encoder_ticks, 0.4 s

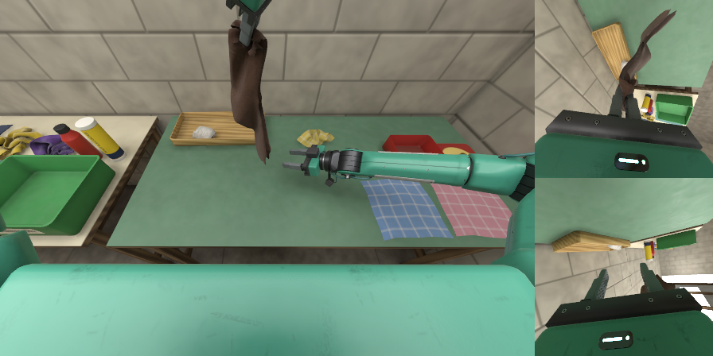R joints 77 53 -106 112 -144 0 -145, 574 -82 162, 41 84 -36, -90 43 -1, 59. L joints 133 15 -100 95 99 -100 139, 564 39 539, 46 30 -83, -83 47 -29, 7. Torso joints 681. Base. Head 0 54. Camera 128 -1 662, 58 0 -81, 0 -100 0
2922,2649,843,3327,406,2047,398,59,3560,2217,913,3130,3174,910,3626,7,681,0,0,2048,2049,2666

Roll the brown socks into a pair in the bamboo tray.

2922,2649,843,3327,406,2048,398,59,3560,2107,884,3044,3171,888,3652,5,681,0,0,2048,2050,2666
